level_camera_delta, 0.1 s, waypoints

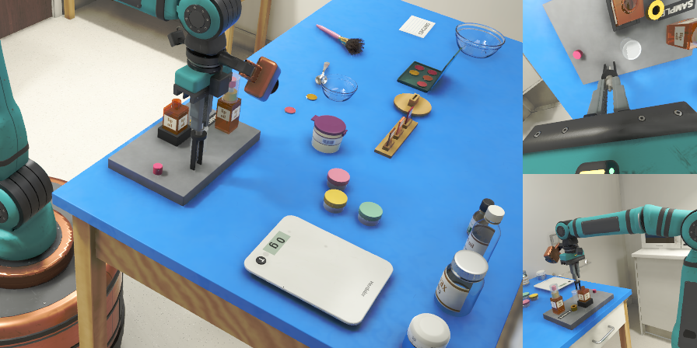R -21 713 1047, 0 100 0, 56 0 83, 11. Camera 845, 8 62 78, 99 -13 0

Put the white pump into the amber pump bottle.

R498425503500500500489
